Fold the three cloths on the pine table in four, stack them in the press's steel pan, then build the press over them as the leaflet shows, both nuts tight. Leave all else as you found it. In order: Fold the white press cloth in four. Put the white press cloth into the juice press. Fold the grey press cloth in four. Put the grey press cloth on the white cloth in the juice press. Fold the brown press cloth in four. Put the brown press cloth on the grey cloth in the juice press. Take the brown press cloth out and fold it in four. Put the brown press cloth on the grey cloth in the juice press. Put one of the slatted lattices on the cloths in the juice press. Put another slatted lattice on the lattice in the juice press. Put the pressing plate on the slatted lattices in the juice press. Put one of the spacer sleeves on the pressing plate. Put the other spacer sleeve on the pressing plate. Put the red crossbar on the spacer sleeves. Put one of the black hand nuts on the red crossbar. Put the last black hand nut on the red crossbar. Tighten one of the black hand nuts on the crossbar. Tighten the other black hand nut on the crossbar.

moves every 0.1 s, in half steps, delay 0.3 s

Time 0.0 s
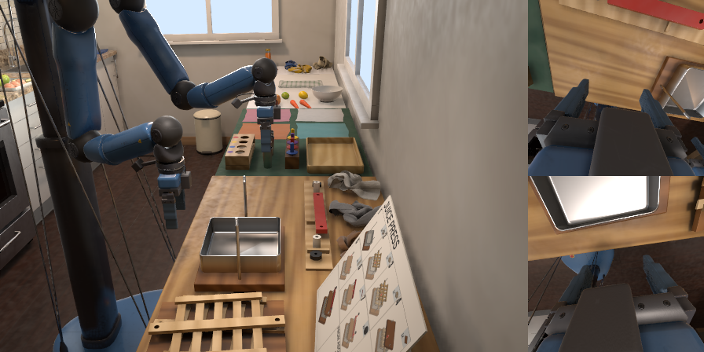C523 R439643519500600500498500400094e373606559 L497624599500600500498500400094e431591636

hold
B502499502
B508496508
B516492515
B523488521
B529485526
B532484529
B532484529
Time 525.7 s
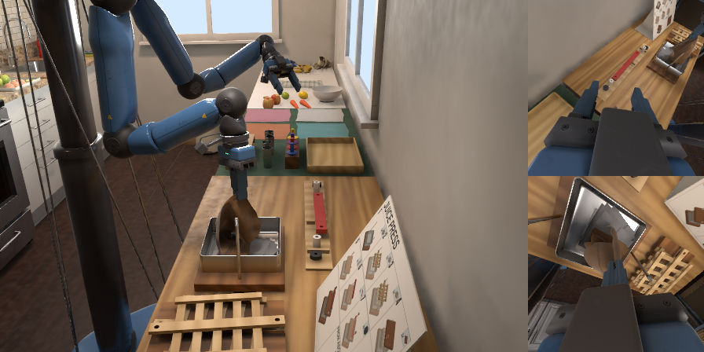C523 R482627513505599487562487423002e405596538 L519594656538557427411500454061e432588661

R517498526 B492490496
R516500529500498500500 B492490496
R518500530 B491489496
R519500531500498500500 B491488496
R519498531 B491488496
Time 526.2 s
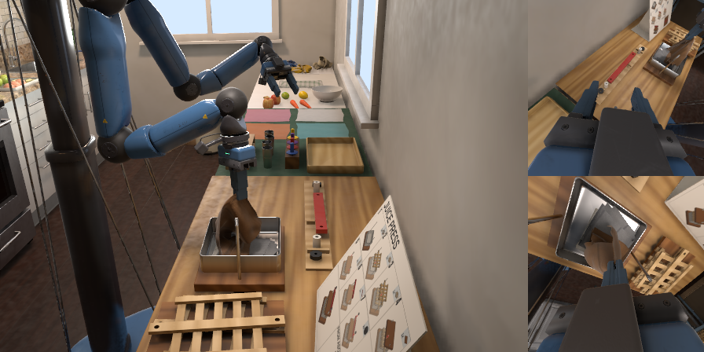C523 R482627513505599488562487423002e404596529 L516594647537557427410500456061e429588653

R521500530501498499500 B490488496
R521500530 B490488496
R521498533500498500500 B490488496
R519498534500496500500 B490488495
R521500536 B490487495
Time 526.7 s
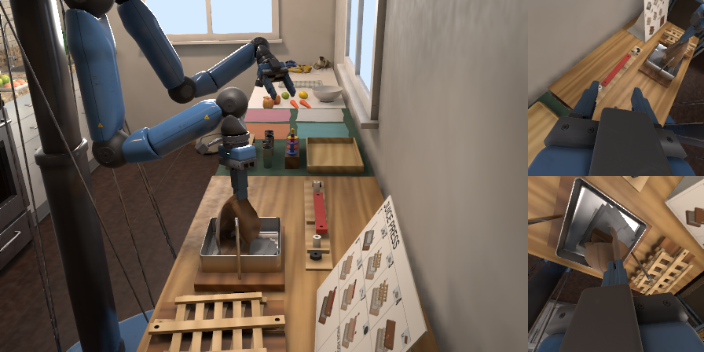C523 R482627513505599487562487423002e404596522 L513594639535557426410500457061e426588647

R522500534 B490487496
R523500533501498501500 B489487496
R522498534 B489487495
R521500536500498500500 B490486495
R522500537500496500500 B490487495
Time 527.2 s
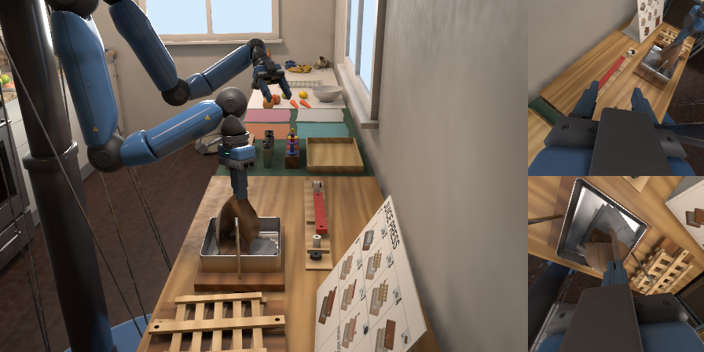C523 R482627513505599487562487423002e404596513 L508594628534557425409500459061e421588637

R523500536 B489487495
R523498536501498499500 B489487495
R522498537501498499500 B489486496
R521498536 B490487496
R522498534500498500500 B490487495
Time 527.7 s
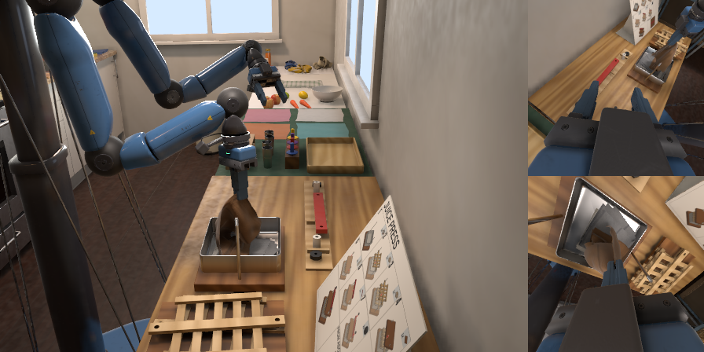C523 R482627513505599487562487423002e405595507 L504594618533557425408500460061e417588628

R522500534500496500500 B489487495
R522500534 B489487495
R521498536 B490487495
R522498534500498500500 B490487496
R521500533 B490487496
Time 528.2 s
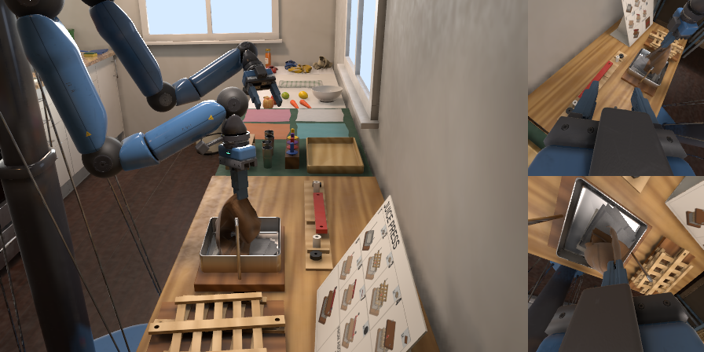C523 R482627513505599487562487423002e405593502 L500594608531557424407500462061e413588620

R519500531501498499500 B490488495
R519500531501498499500 B491488495
R519498531500498500500 B491488496
R519498531500498500500 B491489496
R521500530500498500500 B491489496
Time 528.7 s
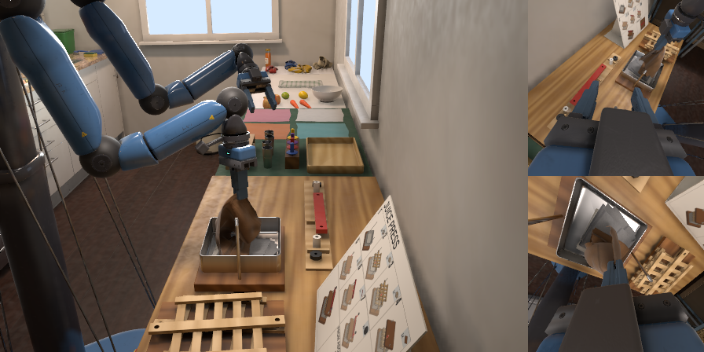C523 R482627513505599488562487423002e406591497 L496594598530557424407500464061e409588612

R518500530 B491489496
R516498529500498500500 B492490497
R515498524501498499500 B492490497
R517498526501498499500 B492490497
R515500524500498500500 B493491496
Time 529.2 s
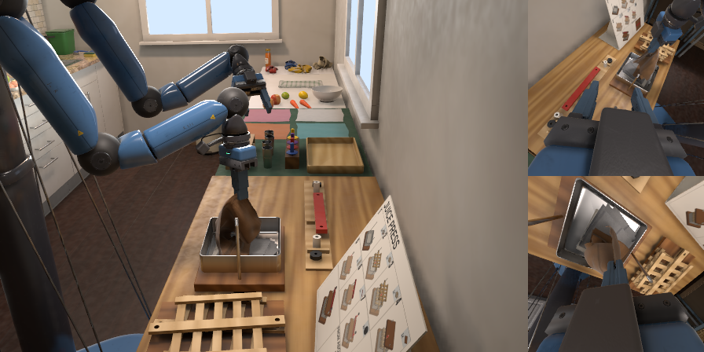C523 R482627513505599487562487423002e406589495 L492594590529557423406500465061e406588606

R514498523500498500500 B493492496
R514500523 B493492497
R512500521500498500500 B494492498
R511498520 B495492498
R511500517 B495493497
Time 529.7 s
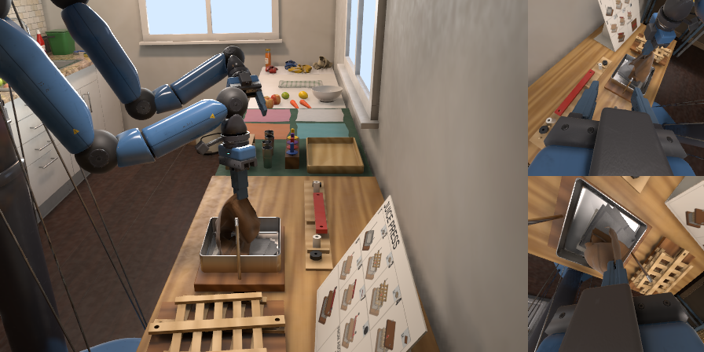C523 R482627513505599488562487423002e406587492 L489594583528557423406500466061e403588600

R512500516 B495494497
R510500516500498500500 B495495498
R507498516 B496495499
R507498513 B496495499
R507498510 B497496498
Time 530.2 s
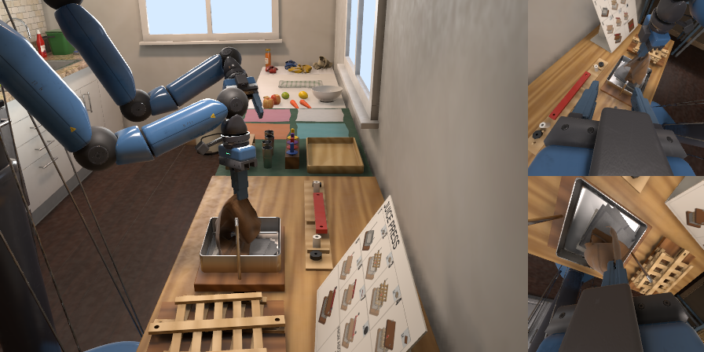C523 R482627513505599488562487423002e406584491 L486594577527557423405500467061e400588595

R506500509 B497497498
R504500507 B498497499
R504500507 B498497500
hold
R503498503500498500500 B499499499
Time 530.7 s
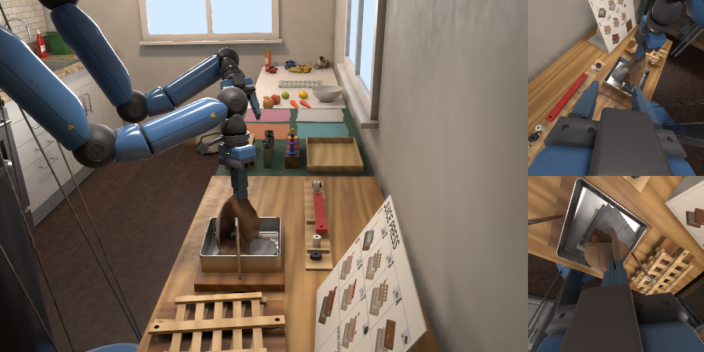C523 R482627513505599487562487423002e406582490 L484594575527557422405500468061e399588593

hold
hold
hold
hold
hold
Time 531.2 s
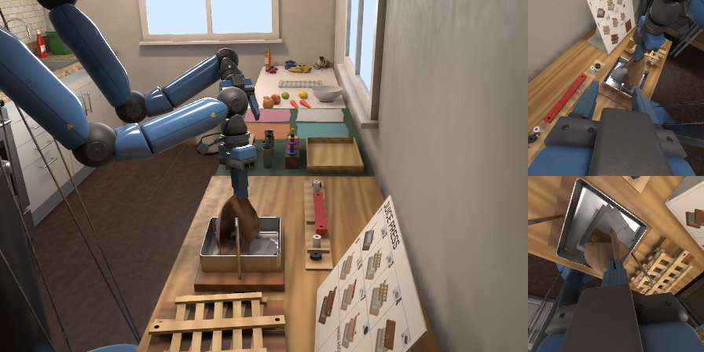C523 R482627513505599488563487423002e406582489 L484594573526557422405500468061e398588592

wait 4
R500498500
R496488499500494497500
R493474496500488494500
R490462496500482492500
R489454494499478490500
R489450494499474487500
R489446494499472487500
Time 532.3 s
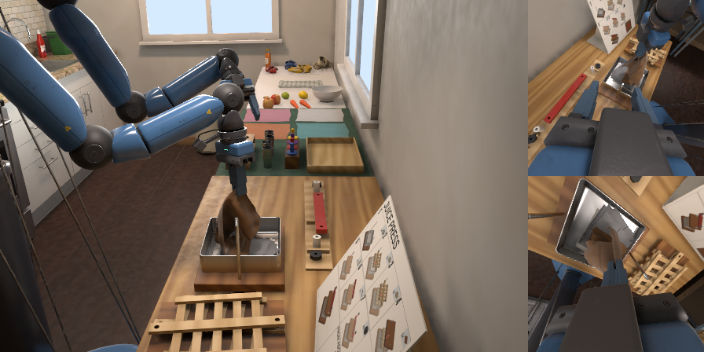C523 R481623513509599488567485427002e405583489 L484594573526557422405500468061e398588592

R492444494499472487500
R497444494497472486500
R499446496495474486500
R500446497493474487500
R503446497493474487500
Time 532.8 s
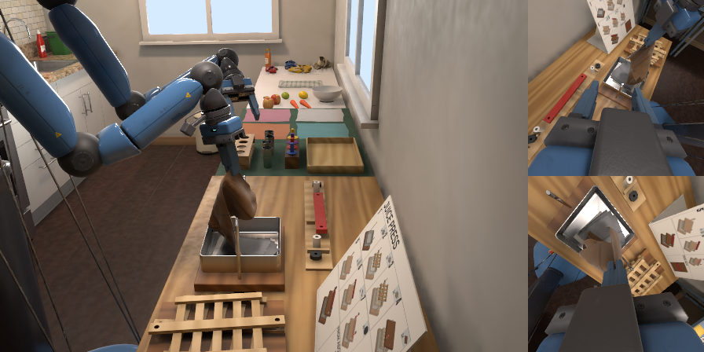C523 R479607511526596492582474449002e398587487 L484594573526557422405500468061e398588592

R503444497493474484500
R503444497493474484500
R504442496492474486500
R509438494492476483500
R514438495490478481500
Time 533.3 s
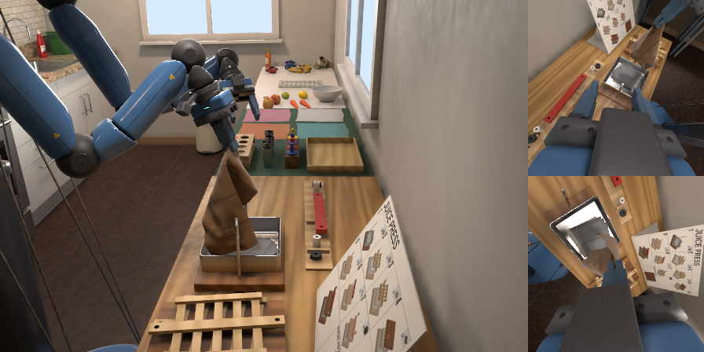C523 R479593510539592494587461470002e398587487 L484594573526557422405500468061e398588592

R517442495492480483500
R520448495493484484500
R517460495493488487500
R513470496494490491500
R507484499499494496500
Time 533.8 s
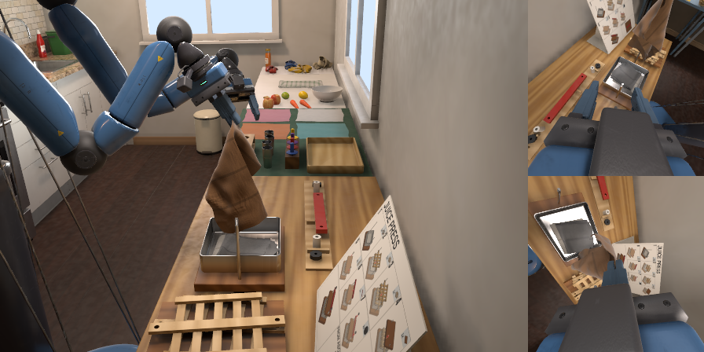C523 R482577509554584498584446492002e400586488 L484594573526557422405500468061e398588592

R501494501500498497500
hold
hold
hold
hold
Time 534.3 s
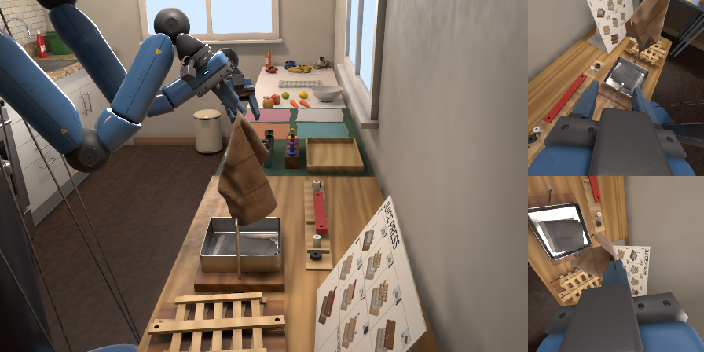C523 R485571508559581499581441498002e402584488 L484594573526557422405500468061e398588592

hold
hold
hold
hold
hold
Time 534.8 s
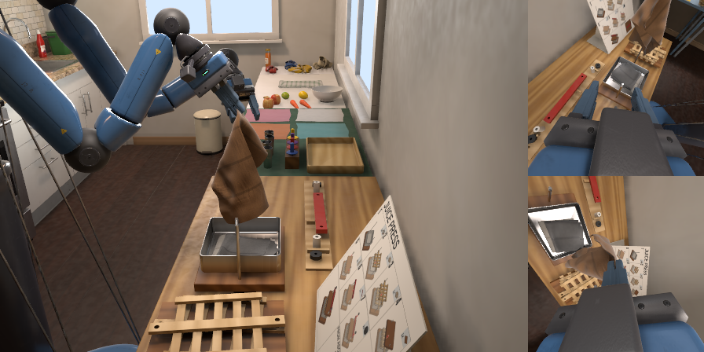C523 R485571509559581499581441498002e402584488 L484594573526557422405500468061e398588592

hold
hold
hold
hold
hold
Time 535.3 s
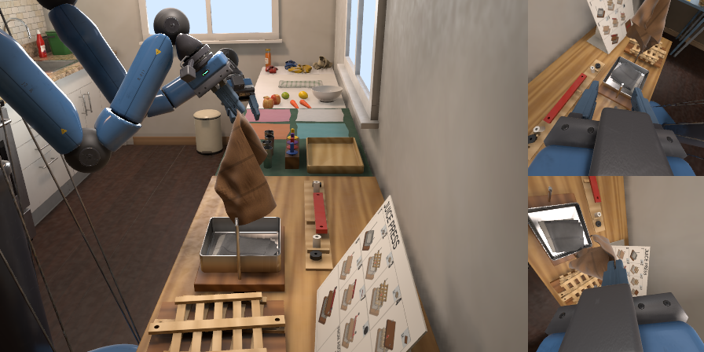C523 R485571509559581499581441498002e402584488 L484594573526557422405500468061e398588592

hold
hold
hold
hold
hold
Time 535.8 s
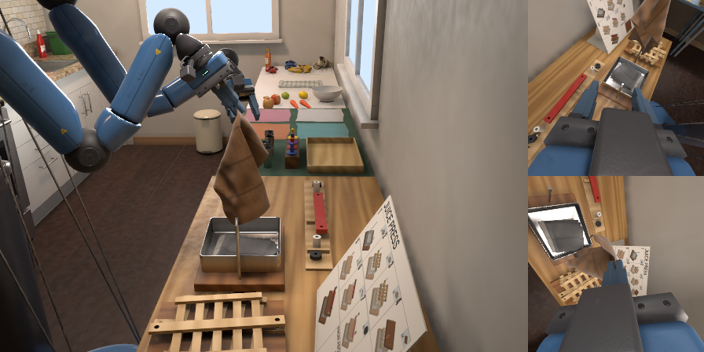C523 R485571509559581499581441498002e402584488 L484594573526557422405500468061e398588592

hold
hold
hold
hold
hold
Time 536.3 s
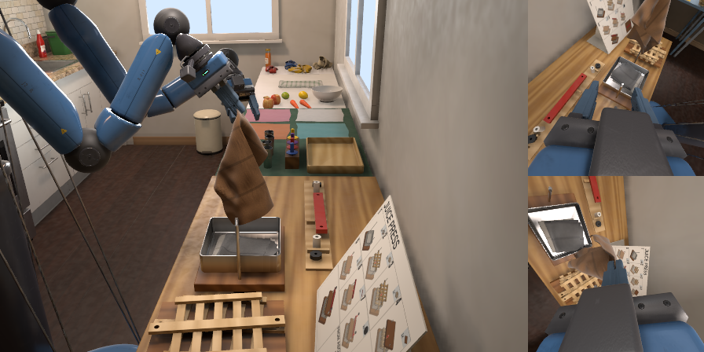C523 R485571509559581499581441498002e402584488 L484594573526557422405500468061e398588592

hold
hold
hold
hold
hold
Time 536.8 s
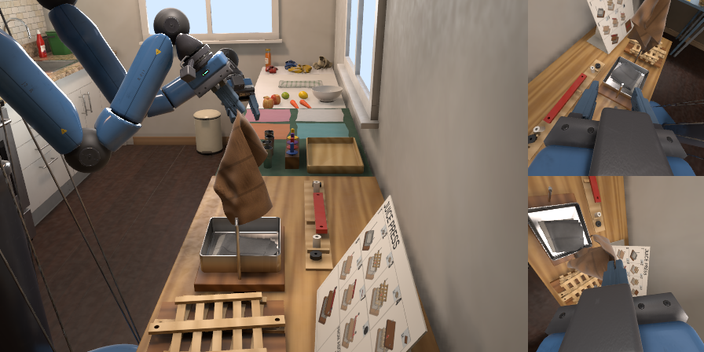C523 R485571509559581499581441498002e402584488 L484594573526557422405500468061e398588592

hold
hold
hold
hold
L500498486496502499503
